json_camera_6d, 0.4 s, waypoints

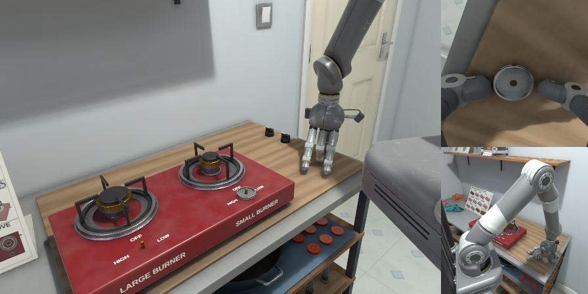R 330 27 948, 5 91 41, -45 39 -80, 49, tips 0 -37 158, 30 124 157, 0 35 161, -30 125 157. Base. Camera 1289, -6 -90 -43
{"arm": {"position": [0.330, 0.027, 0.948], "rotation": [0.891, 0.146, -0.429, -0.451, 0.391, -0.803], "gripper": 0.049, "thumb": [0.000, -0.037, 0.158], "index": [0.030, 0.124, 0.157], "middle": [0.000, 0.035, 0.161], "ring": [-0.030, 0.125, 0.157]}, "base": [0.000, 0.000, 0.000]}

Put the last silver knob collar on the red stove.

{"arm": {"position": [0.330, 0.028, 0.948], "rotation": [0.892, 0.145, -0.429, -0.450, 0.388, -0.804], "gripper": 0.035, "thumb": [0.000, -0.030, 0.157], "index": [0.030, 0.118, 0.162], "middle": [0.000, 0.024, 0.158], "ring": [-0.030, 0.118, 0.163]}, "base": [0.000, 0.000, 0.000]}
